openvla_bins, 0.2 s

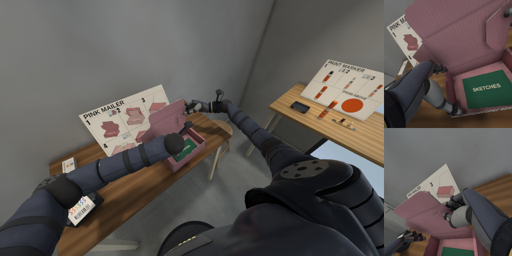R -40 -83 698, -82 54 -17, -53 -63 57, 0, tips 16 43 122, 21 57 124, 3 58 125, -12 60 121, -28 56 109. L -118 100 628, 8 55 83, 80 46 -38, 96, tips 15 14 121, 21 -100 126, 4 -107 124, -13 -110 119, -27 -104 102. Base. Camera 648, 0 -68 -74

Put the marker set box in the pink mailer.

128 128 128 128 128 128 0 128 128 129 128 128 128 128 128 128 128 128 128 128 128 128 95 141 115 131 112 110 233 128 129 126 128 127 127 128 128 128 128 128 128 128 128 128 128 128 128
